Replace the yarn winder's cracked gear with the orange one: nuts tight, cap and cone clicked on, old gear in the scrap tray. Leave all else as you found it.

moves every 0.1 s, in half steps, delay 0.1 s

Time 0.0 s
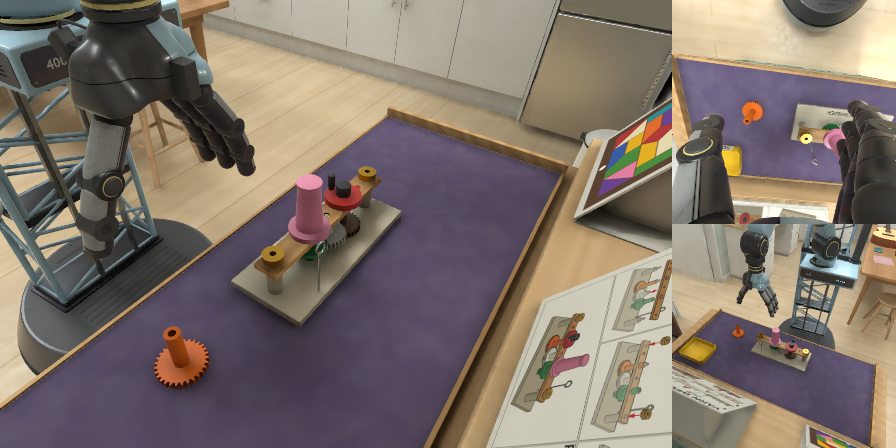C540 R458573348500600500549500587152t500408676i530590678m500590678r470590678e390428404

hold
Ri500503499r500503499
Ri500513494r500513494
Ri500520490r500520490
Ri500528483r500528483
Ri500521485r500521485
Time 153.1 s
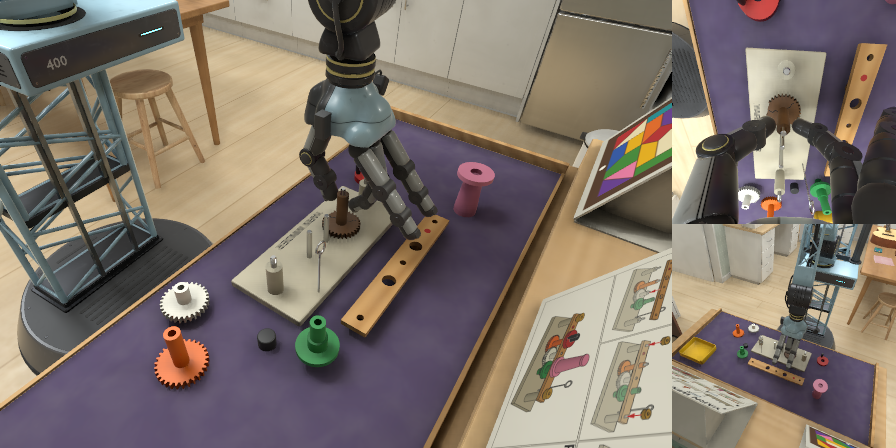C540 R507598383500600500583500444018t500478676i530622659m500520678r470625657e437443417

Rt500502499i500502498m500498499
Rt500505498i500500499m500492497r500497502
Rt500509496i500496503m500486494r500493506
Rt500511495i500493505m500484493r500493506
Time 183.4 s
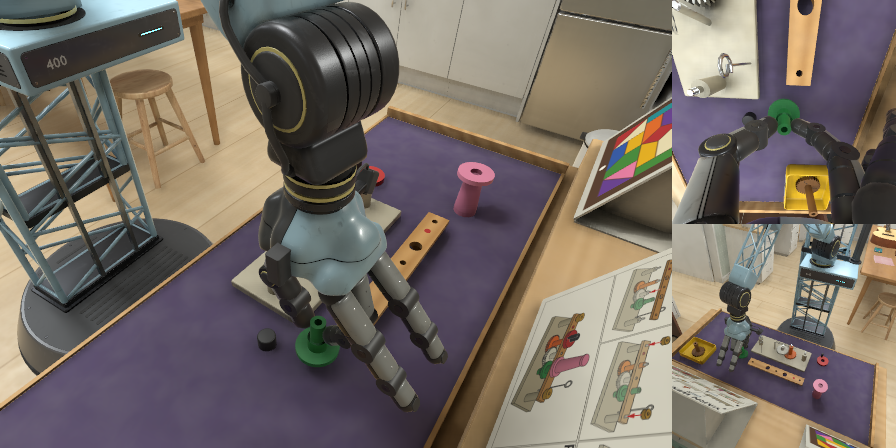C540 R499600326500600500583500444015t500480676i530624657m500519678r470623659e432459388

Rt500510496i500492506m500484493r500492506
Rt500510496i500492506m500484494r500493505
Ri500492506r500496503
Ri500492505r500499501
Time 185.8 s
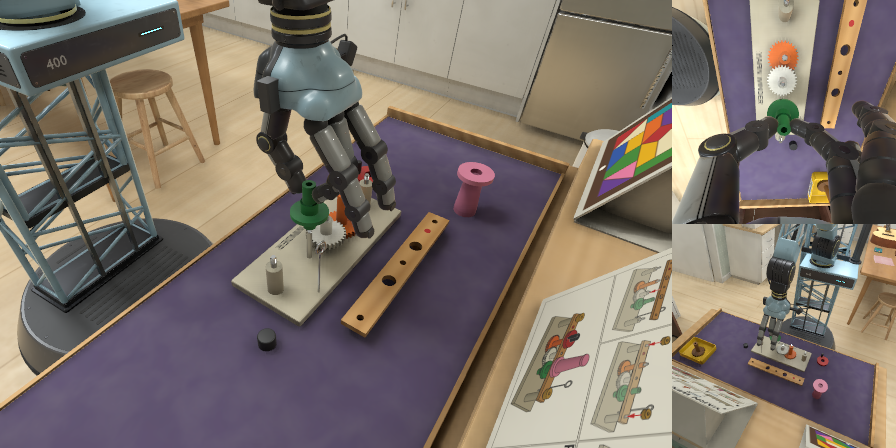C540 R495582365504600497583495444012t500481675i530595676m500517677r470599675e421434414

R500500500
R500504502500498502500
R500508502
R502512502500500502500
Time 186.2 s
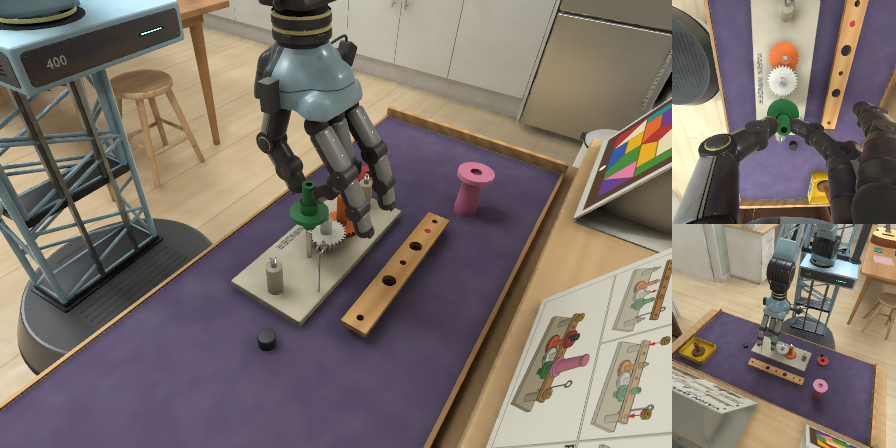C540 R495582366503600498583496445012t500481675i530595676m500517677r470599675e421434414

R502512500
R500512500
R500510500
R498508500
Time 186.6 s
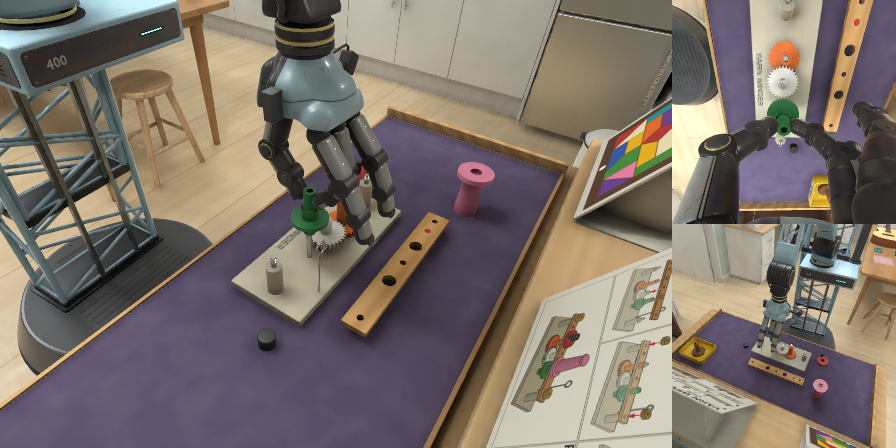C540 R495585366502600498583497444012t500481675i530595676m500517677r470599675e423435413

hold
hold
hold
R502514500
R502530500
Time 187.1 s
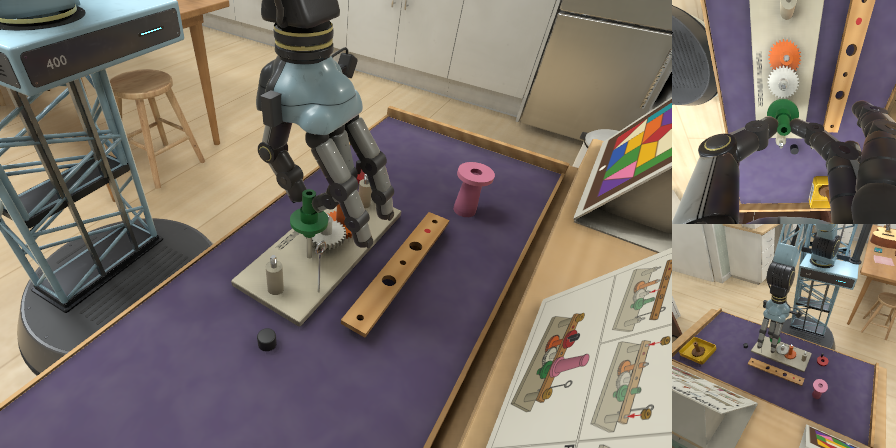C540 R495586366503600498583497444012t500481675i530595676m500517677r470599675e424436413

R500544500
R498546500
R498536500
R500526500t500507498m500489496r500499500
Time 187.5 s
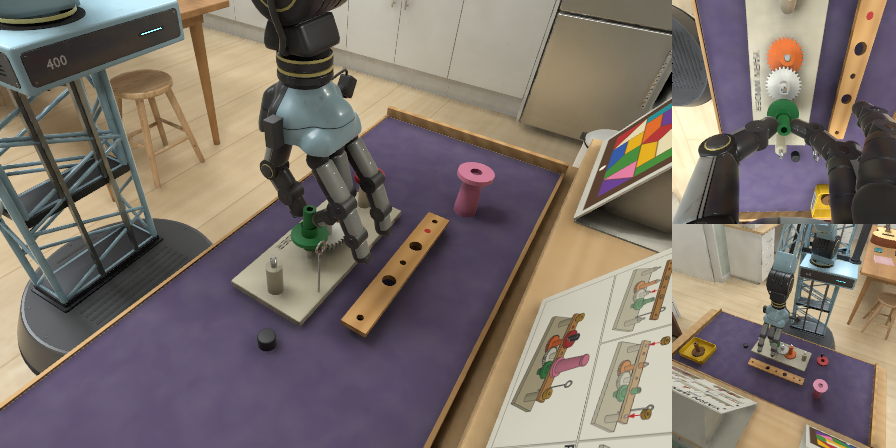C540 R495595366502600498583497444012t500481675i530595676m500517677r470599675e428440410

Rt500502499m500496499
R500504500t500499500m500501500r500501500
Rr500501500
Rt500499500
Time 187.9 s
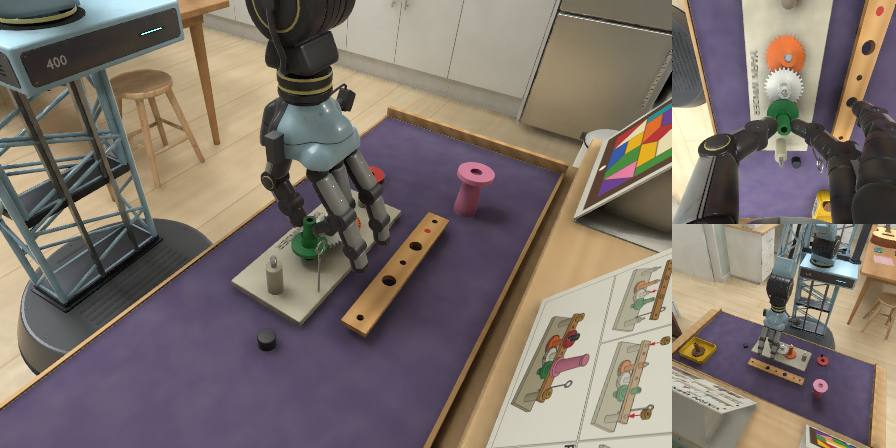C540 R495597366502600498583497444015t500480675i530595676m500518678r470600675e429441409

Rt500499500m500501500
Rt500497500i500502499m500503500r500501499
Rt500496500m500504500
Rt500497500
Ri500511494r500510494
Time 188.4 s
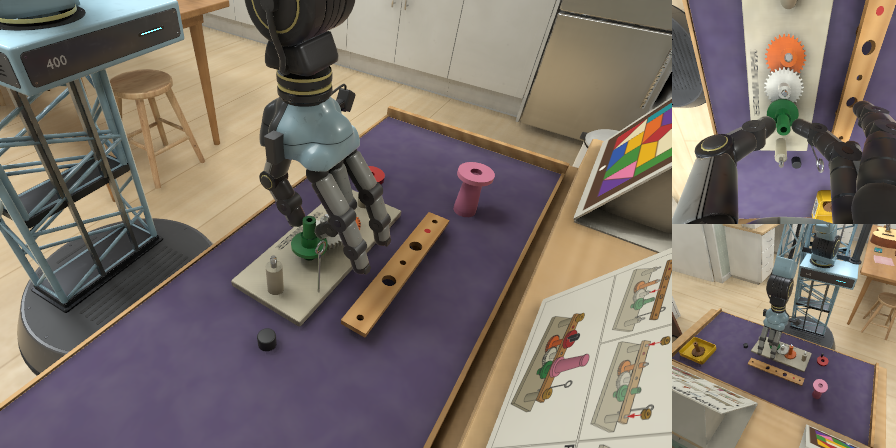C540 R495597366503600498583497444023t500476675i530596675m500522678r470600674e429441409

Rt500499500i500519490m500501500r500516490
Rt500499500i500517490m500501500r500516489
Ri500516489m500501500r500514489
Rt500499500i500511491r500510492
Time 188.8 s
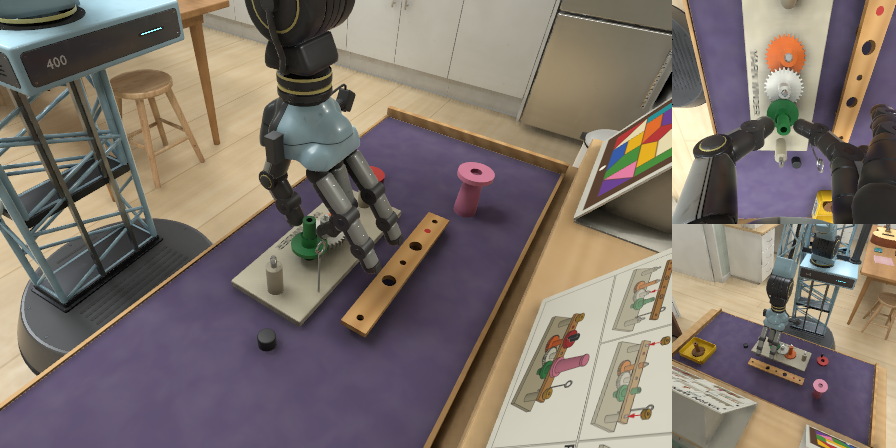C540 R495597366503600498583497444025t500475675i530616664m500523678r470617663e429441409

hold
R500496500i500504496r500504497
R500482500i500502498
R502466500t500497500i500502499m500503500
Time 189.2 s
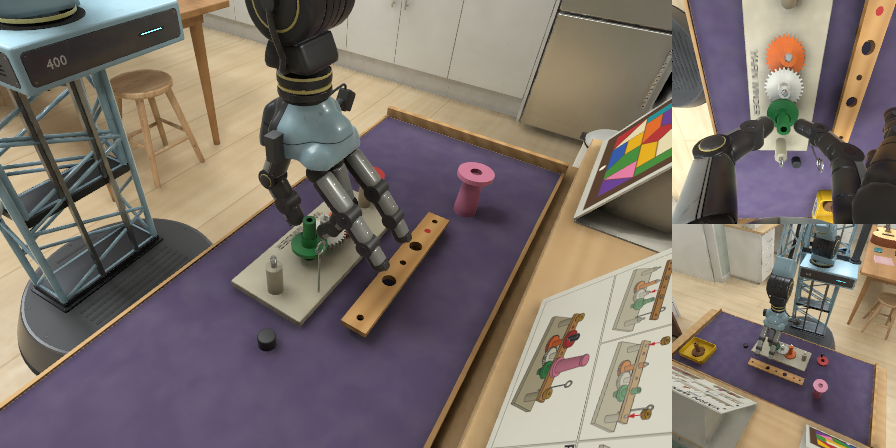C540 R495596366502600498583497444026t500474675i530623658m500523678r470624657e428441409

R506456499t500494500m500506500
R516458499t500491500m500509500
R542478495500500502500t500490500m500510500
R570498492
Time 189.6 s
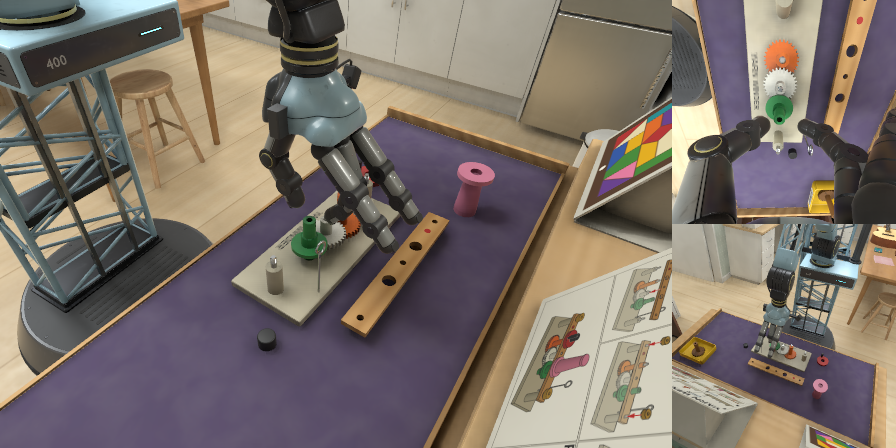C540 R497588365503600498583496444039t500468675i530625657m500530678r470625657e426438412

R591520488503500504500
R599532486
R597542485502498502500
R591546488
